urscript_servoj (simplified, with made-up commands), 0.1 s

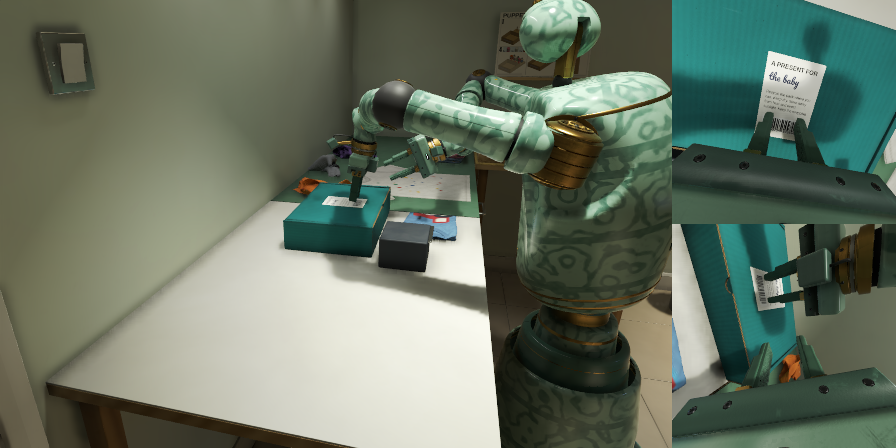R joints 122 41 -125 140 31 -79 39, 526 -98 936, 84 34 -42, 38 17 91, 35. L joints 119 5 -113 75 126 -85 -77, 594 7 883, 16 3 -99, 20 -98 0, 30. Torso joints 210. Base. Camera 138 1114 1266, 39 -84 -37, -91 -42 0
right: servoj([2.1323, 0.7215, -2.1804, 2.4412, 0.5412, -1.3701, 0.6787])
right: rq_move(174)
left: servoj([2.0803, 0.0812, -1.9683, 1.3051, 2.1963, -1.4898, -1.3366])
left: rq_move(185)
set_torso([0.210])
set_base([0.000, 0.000, 0.0000])

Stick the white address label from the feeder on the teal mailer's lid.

left: servoj([2.0735, 0.0843, -1.9726, 1.3282, 2.1837, -1.4792, -1.3203])
set_base([0.000, 0.000, -0.0001])
